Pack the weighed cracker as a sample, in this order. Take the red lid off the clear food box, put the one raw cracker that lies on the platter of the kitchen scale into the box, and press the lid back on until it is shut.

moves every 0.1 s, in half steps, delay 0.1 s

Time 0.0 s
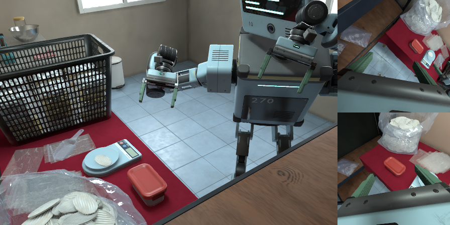C530 R483625480480560423402482512110e476649572 L578594442459585466415477547110e668582444

hold
R500496500 L500496500
R500488500e499494494 L500486502e498490500
R500474500e500486490 L500474502e498480502
R500464500e500474490 L500464502e499468504
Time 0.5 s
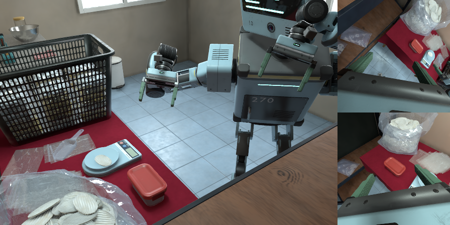C530 R483623480480560423402482512110e476649571 L578592443459585466415477547110e668582445

R500456502500500500500e499464492 L500456500498500500500e499460506
R500446500498500500500e496456490 L500444500e497454509
R502442500e494452491 L500442502e498452511
R500450500e497454494 L500452502e499456508
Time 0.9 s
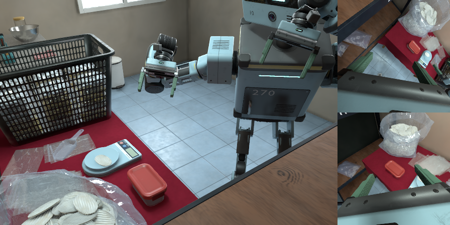C530 R483613480480559422402482512110e476641569 L578581443458584465415477547110e667573446

R500452500e497456496 L500452502e501454508
R500454500e500456498 L500454500e502454510
R502458502e502460500 L500456502e504456510
R500454502e502458500 L500454502498500500500e504454510
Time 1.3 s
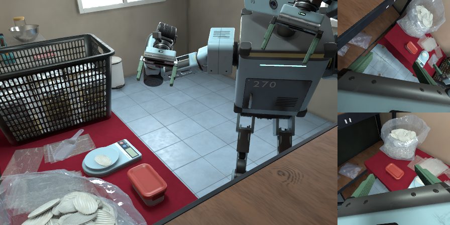C530 R483602480480559422402482512110e475631568 L579571443458584465415477547110e667563448

R500452500498500500500e502456502 L500452500e504452511
R500454500e503456504 L500454500e504452513
R502458502e503458504 L502458502e504456513
R502456500e503454504 L502456502e505454515
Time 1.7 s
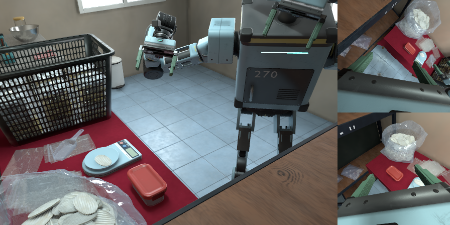C530 R483592481479558422402482512110e475622568 L579561444458584465415478548110e668553451

R500456500e503454506 L500456500e505452517
R500456500e503452508 L500456500e506452521
R500460500e504454510 L500462498e506456521
R500466498e504456511 L499468496e506460523
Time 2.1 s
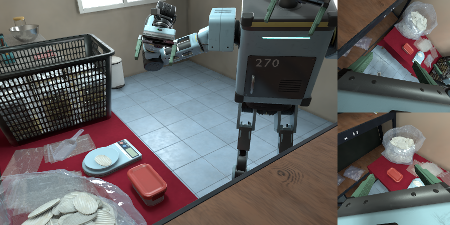C530 R483582481479558421402482512110e476612569 L579551444458584465415478548110e669542454

R500480498502498500500e506464513 L499480494502500500500e506470521
R499492496504498499500e506474509 L499492492e503484516
R499504496504500499500 L499504492502500500500
hold
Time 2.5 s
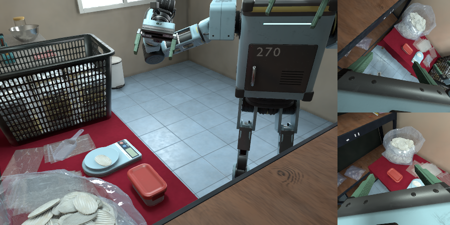C530 R483579480480560422402482511110e477604572 L578547443458584466415477548110e670536459

L500502498
hold
L501494504500500500500
R500502498 L499502504
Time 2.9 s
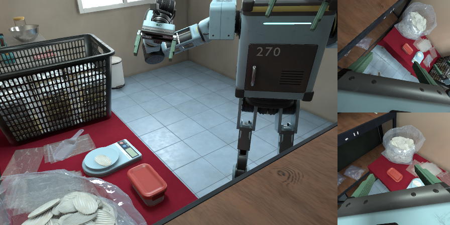C530 R483579480480560423402482512110e477604572 L578548442459585466415477547110e670537459

R500520488502496500500 L485520509501506496500
R498542478504490497500 L470542513503512493500
R494564466504486497500 L455564520505518491500
R493580459506482497500 L448580525506522489500
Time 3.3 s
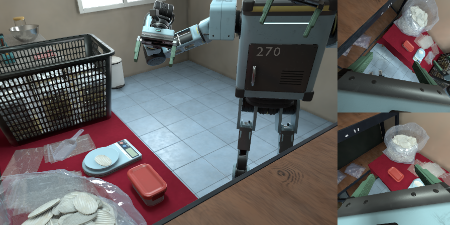C530 R483584477483562423402483508110e478606572 L575553444459586469416479551110e667539458

R496588454508480497500 L444588528504524489500
R496590454508480497500 L444590526505524491500
R496590454508480497500 L444590526503524493500
R496590454508480497500 L446592526501522496500
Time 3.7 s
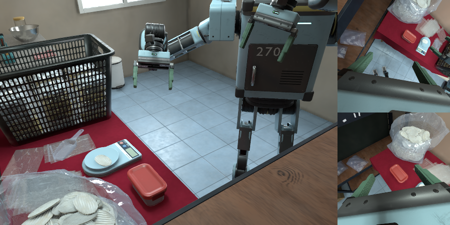C530 R481605467497567426401486492110e481611572 L562574450462591481426483565110e657547456

R496590454506480497500 L448592525500522498500
R496590454505480495500 L449594523498522500500
R496590454507480495500e510522462 L449596521498524502500
R496590454508480497500e512526453 L451596521497522507500
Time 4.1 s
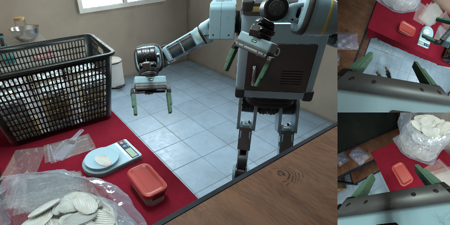C530 R480625457510570430403490476110e482614568 L551594455461591487438484577110e649558456

R496590454508478497500e515526447 L453594520496522511500
R496592454508478497500e518526442 L455598520494522513500
R496588454506480497500e521524435 L456596518491522518500
R496590456508480497500e525522431 L460600517490520522500
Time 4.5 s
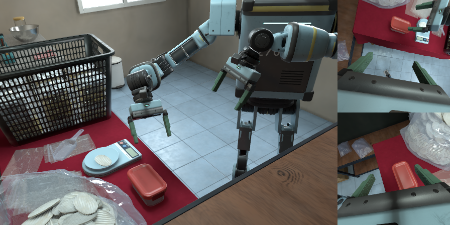C530 R479645447523574436408495461110e485620556 L540615459452587492453482586110e644571457

R496586456508482497500 L462598517488520526500
R497578460506484497500 L466598514487520531500
R497560470504486499500 L469600511486520539500
R499540480504490499500 L473598511485520545500
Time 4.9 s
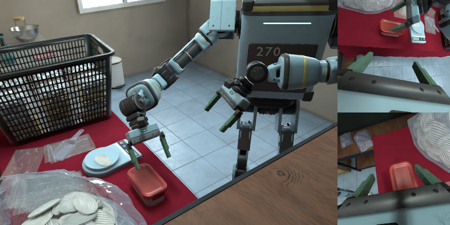C530 R478662438533576443414499449110e491623541 L532637463434575493470482594110e644588458

R498518490 L481592509482518550500
L487586508483516552500
L493580507483516554500
L499570506483516556500
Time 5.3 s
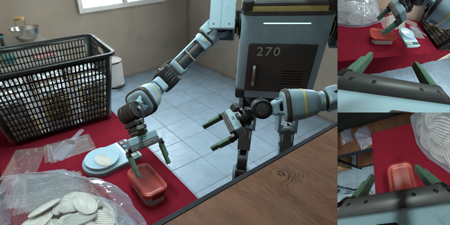C530 R478666436535576445416500446110e492623535 L528656465411545497489487599110e651612464

L506558501483514554500e503572552
R500500500 L508550501484512549500e483546545
L508532499489508541500e470524536
L506520501493506530500e466510528
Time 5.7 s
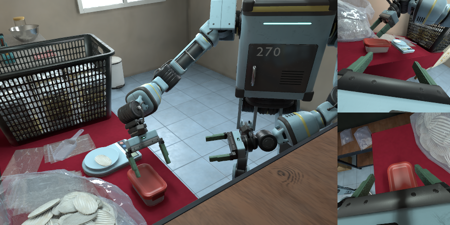C530 R478666436535576445415500447110e492623535 L528669465401510503503497600110e652628475

L504508499496504515500
hold
hold
hold
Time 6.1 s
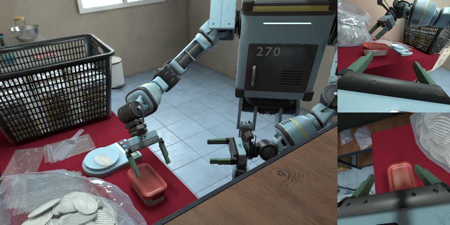C530 R478666436535576445415500447110e492623535 L529671465400500505505500600110e647629478

R490516502
R482534503
R478550504500502500500
R480554501
R487550498
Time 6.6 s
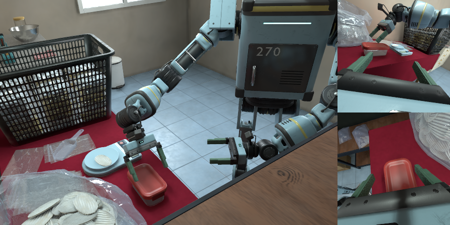C530 R474672437534576445415500447110e494623533 L529670465400501505505499600110e647629478

R495542495
R501536494
R504530497
R504516497
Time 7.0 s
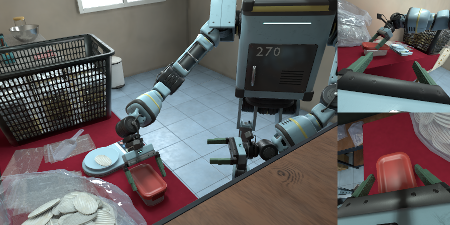C530 R473682436534576445415500448110e496624528 L529670465400501505505499600110e647629478

hold
hold
R498500500500500500460
R498500500500500500460
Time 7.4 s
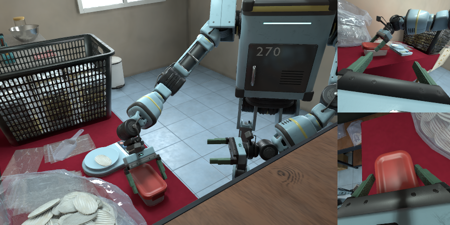C530 R473684436534576445415500448110e497624527 L529670465400501505505500600110e647629478

R500500500500500500460
R500500500500500500490
R500500500500500500490
R500500500500500500490
hold
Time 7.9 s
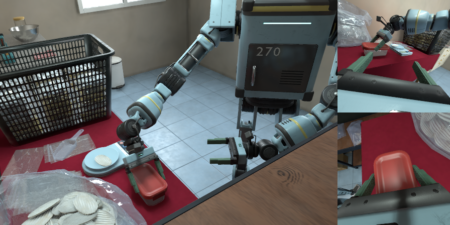C530 R473684436534576445415500448097e497624527 L529670465400501505505499600110e647629478

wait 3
R500478500
R500452502
R501424504500496500500
R508412511500490500500e478488526
R520422521500480500500
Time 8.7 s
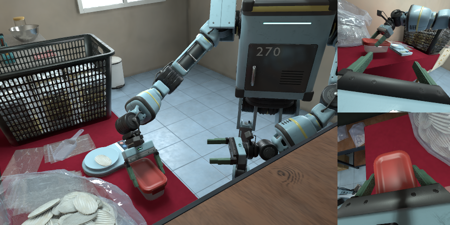C530 R473675436534576445415500447097e494623531 L529670465400501505505500600110e647629478

R532448533500470500500
R537470538500464500500
R539484538500464498500
R539494538500464498500
